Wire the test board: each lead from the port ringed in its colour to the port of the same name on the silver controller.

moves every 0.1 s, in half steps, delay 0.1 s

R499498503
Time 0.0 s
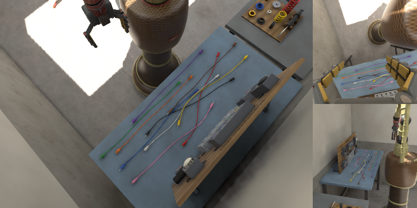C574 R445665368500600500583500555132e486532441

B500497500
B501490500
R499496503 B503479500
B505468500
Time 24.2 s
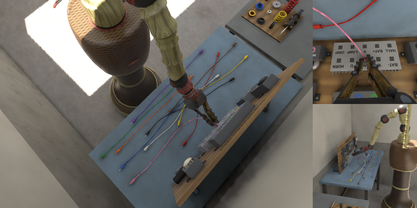C574 R561727291563550440569500572012e485598361

R511492487
R505494492
R499496498
R499496498
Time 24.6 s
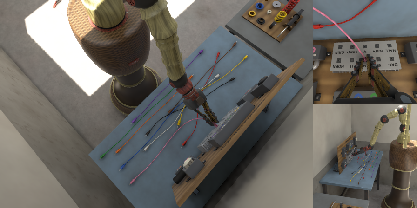C574 R561727291563548440569500572012e485598361

hold
hold
R497494499499500498510
R496494500499500498507
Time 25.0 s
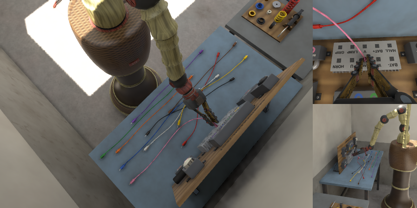C574 R561728291564548439569500572012e485598361

R491494505
R488496507
R487496510
R489496509
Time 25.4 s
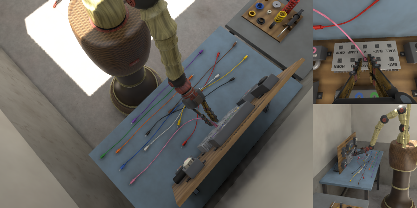C574 R560727292564547439569500572019e484598361

Re530492477
hold
Re524498481
R497498502500500500481
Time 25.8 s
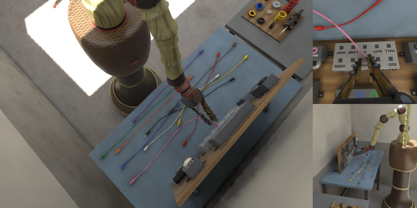C574 R559727293564547439569500572019e486597360

Re514502489
hold
hold
hold
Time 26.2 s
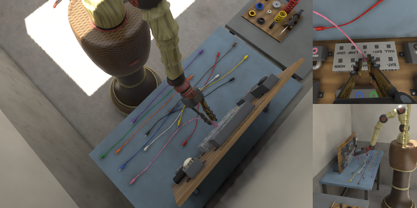C574 R559727293564547439569500572010e487596359

hold
hold
hold
hold
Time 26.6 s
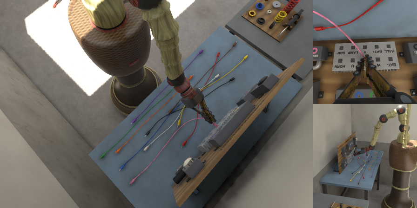C574 R559728293564547439569500572002e487596359

hold
R499496498
R503494493
R511492487
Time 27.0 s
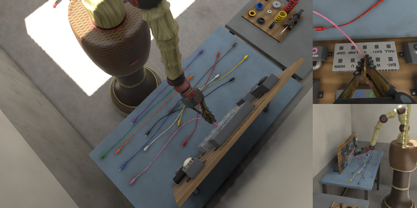C574 R559728293564547439569500572002e487596359

R518488480499500498500
R524486474
R531484467
R536482462
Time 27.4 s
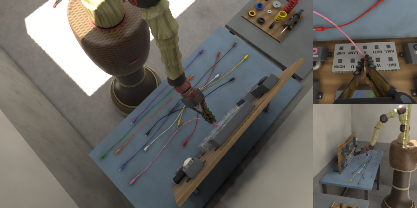C574 R559728293563550440569500573002e487596359

R537480461
R536480462
R526486470
R518490480
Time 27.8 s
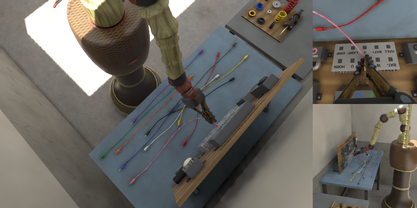C574 R559727293563550441569500573002e487595359

R507494489
R500498496
R498498497
hold
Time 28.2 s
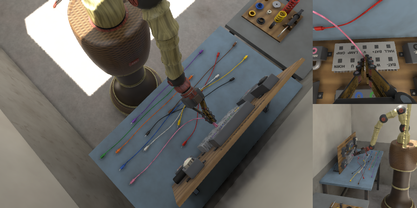C574 R559728293564547439569500573002e487596359

hold
R505494492
R511490487
R516488481
R524484474
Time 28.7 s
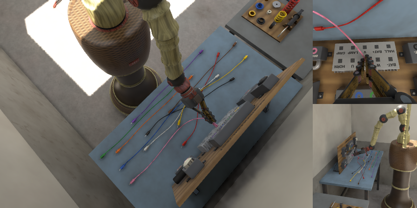C574 R559728293564548440569500573002e487596359

R532482464
R541480456
R543478455
R540478457
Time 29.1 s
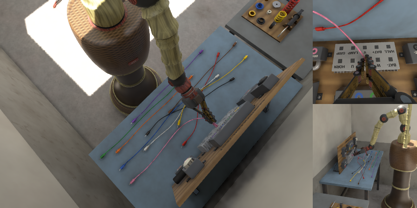C574 R559727293563551441569500573002e488595358

R530484468
R519488477
R507494489
R498498497
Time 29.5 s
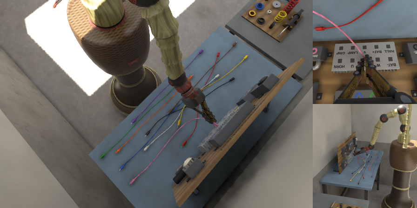C574 R559727293563550440569500573002e487596359

R498498497
R498498497
hold
hold
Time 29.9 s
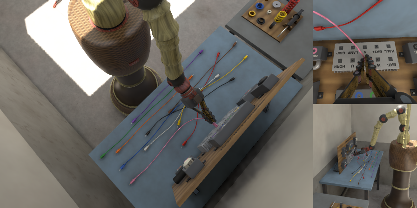C574 R559728293564547439569500573002e487596359

R500496496500500500518
hold
hold
R499496498
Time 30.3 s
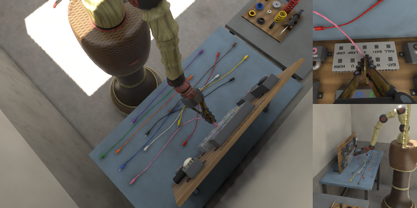C574 R559727293564547440569500573007e487596359

hold
hold
hold
hold
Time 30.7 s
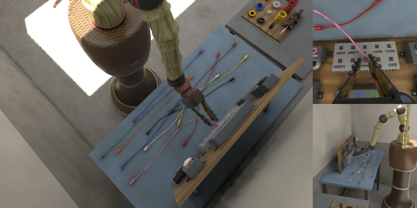C574 R559727293564547439569500573024e487596359

R487492510
R469484526
R450474542499504498500
R438466549501510497500
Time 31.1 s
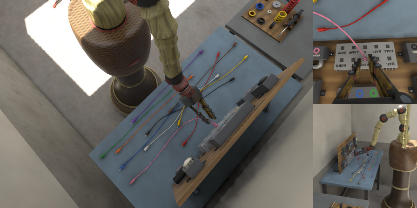C574 R554725297564547439569500572024e485593361

R439464542502520496500
R446466526504530495500
R454470509506536494500
R457470495506540494500
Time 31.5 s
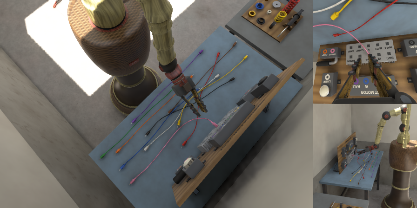C574 R545719303555547431579497561024e483587367

R459474483508540493500
R460484473508540493500
R467498464508540493500
R477508458508540493500
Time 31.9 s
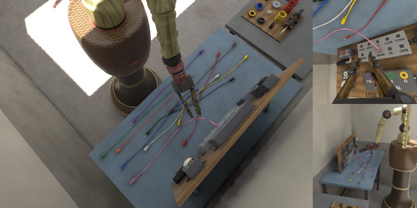C574 R536716298536549420593489535024e485582371

R483518457508540493500
R489520455508540493500
R492524456509540492500
R495524456508540490500
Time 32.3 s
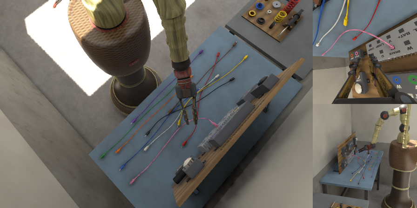C574 R535721289516553416598483508024e492586367

R493528457508538490500
R494530459508538490500
R494530459507538489500
R492532460507538489500
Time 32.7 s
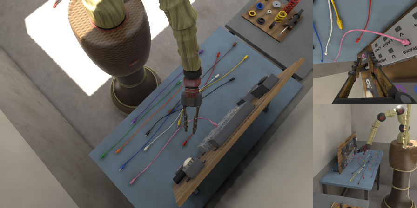C574 R534727280497557418595477480024e499592361

R492534463509536488500
R491536466508536486500
R490540471507536484500
R488544477505536485500
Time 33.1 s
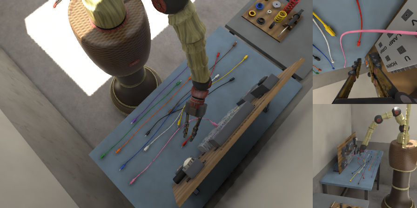C574 R533736273482562424585470456024e504599355

R488546479505532485500
R485548483504524488500
R487538489502514492500
R491518496501506497500
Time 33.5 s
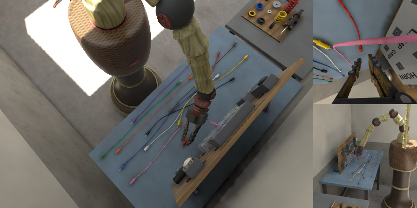C574 R530746269473566430573466440024e507608350

Re525494476
hold
hold
hold
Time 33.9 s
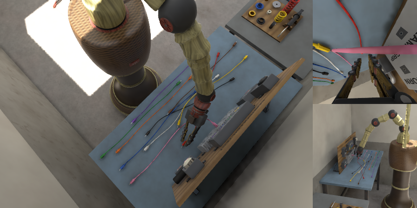C574 R530746269473566430572466440024e508607348

R499506498
R498516497
R497516499
Re513504487
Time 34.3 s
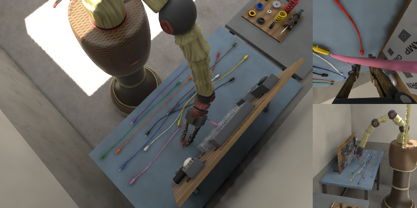C574 R530749269473566430572466440024e509610348

hold
Re509498492
hold
hold
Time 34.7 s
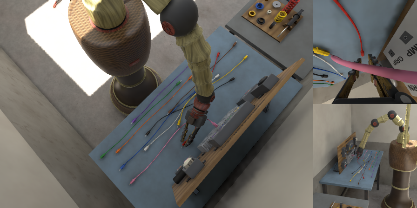C574 R530749269473566430572466440024e510609347

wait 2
R499502503
R500508504
R500516504
R498518501
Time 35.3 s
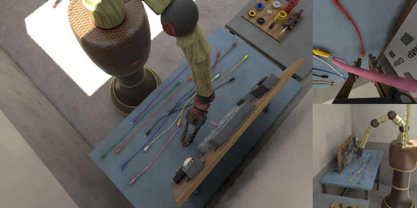C574 R531751269473566430572466440024e510611347

R497516499
R497510499
R498506501501500497500
R497506502
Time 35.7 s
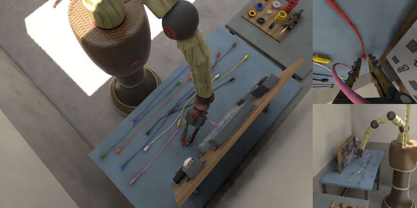C574 R531754269473566430572466440024e511614347

hold
R498502501500500500500
hold
hold
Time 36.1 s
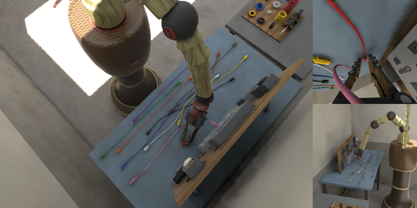C574 R531755269473566430572466440024e511615346

R498502501502498499476
R498502504
R498502504499498498500
R498502504499498498500
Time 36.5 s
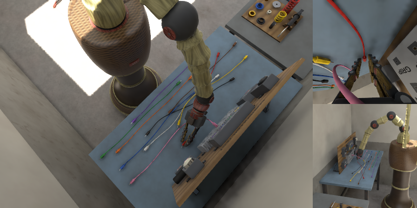C574 R531755269473566430573466440022e511615347

hold
hold
hold
R498494504
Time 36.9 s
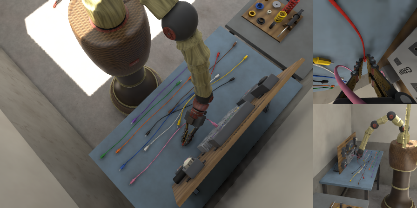C574 R531755269474566429573465441012e511615347

R495476510503494501500
R493454519503488501500
R491434527502476503500
R492426533504466507500
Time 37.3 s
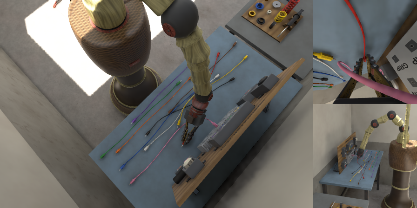C574 R531750272478567429576466445012e508606349

R498426536505462509500
R507430538503462510500
R514434538503460510500
R519436540503460510500
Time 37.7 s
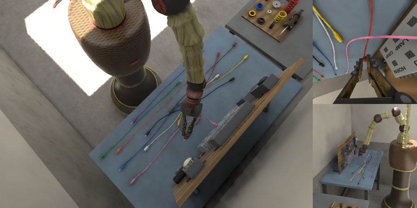C574 R531737278491568427589472463012e503593354

R523438542502460508500
R525442546501460509500
R529446548501460509500
R532450549501460509500
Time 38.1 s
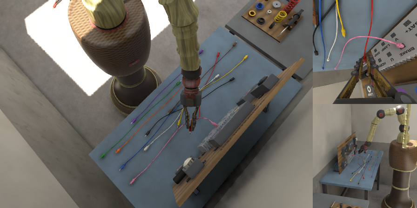C574 R536724288510568428597479493012e496577362

R534456552499460510500
R537466557499460510500
R541480560498460508500
R544496557498460508500
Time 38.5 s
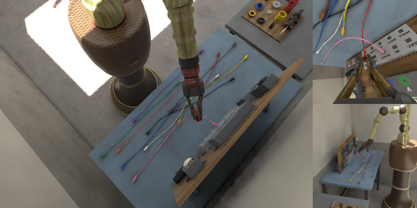C574 R544716299524569432597486520012e492570368

R546518545498460508500
R550536528498460508500
R549552512497458507500
R547558500497458507500
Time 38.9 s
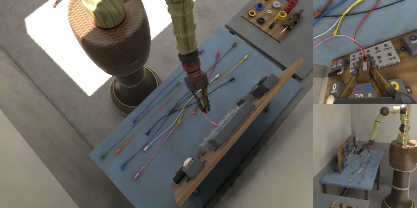C574 R554721308538570439588493546012e495576368

R540562490496458505500
R537560484496462505500
R535558484495472503500
R533552485497484502500
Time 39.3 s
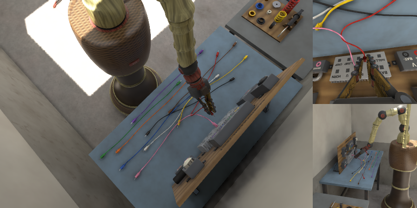C574 R562734306550570449573498569012e497588362

R520534490
hold
hold
hold
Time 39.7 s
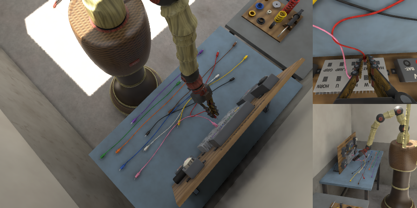C574 R566740304551570450570500572012e499593360

R497496499
hold
hold
R502498499
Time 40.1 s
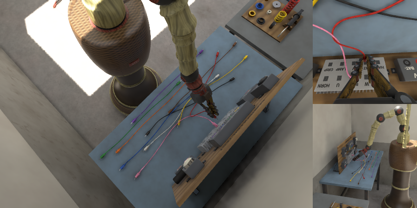C574 R566740304551570450570499572012e499593360

hold
hold
hold
R504496495502500499500
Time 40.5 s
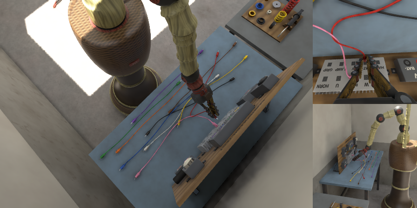C574 R567740304551570450570499572012e499594360

R513496490503502498500
R517496485
R513496487
R509494488
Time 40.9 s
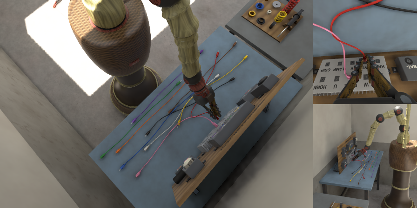C574 R569740302551570451570498571012e500594359

R509492488
R508492490
hold
hold
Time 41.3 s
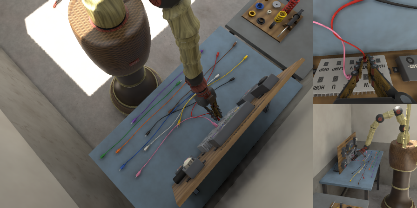C574 R571740300551571451570498571012e500595358

hold
hold
hold
R501494495487500487500
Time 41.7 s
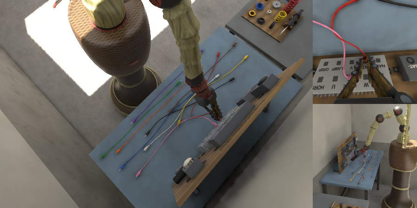C574 R571740300551571451570498571012e500595358

R500494496476500475500
R501494495470502467500
R505490492475502471500
R511484487484502482500
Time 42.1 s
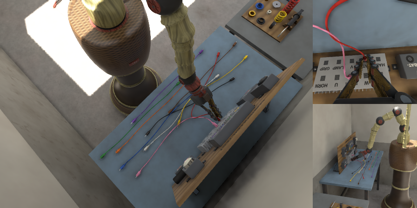C574 R570741301562552441570496571012e500605359

R517480482
R520482479
R523486479
R521492480
